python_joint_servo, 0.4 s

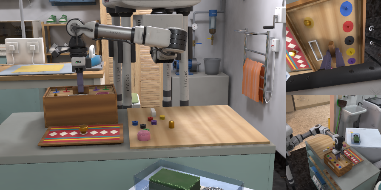R joints 6 102 81 95 77 98 -6, 539 -422 119, 0 1 -100, -99 12 0, 14. Torso joints 561. Base. Camera 1835 -526 390, -94 25 -23, 26 97 -2
arm.servo_j([0.103, 1.778, 1.413, 1.666, 1.349, 1.718, -0.109])
arm.gripper.move(0.014)
torso.move(0.561)
base.move(0.000, 0.000, 0.000)

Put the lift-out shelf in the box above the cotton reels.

arm.servo_j([0.094, 1.746, 1.448, 1.694, 1.384, 1.683, -0.117])
arm.gripper.move(0.000)
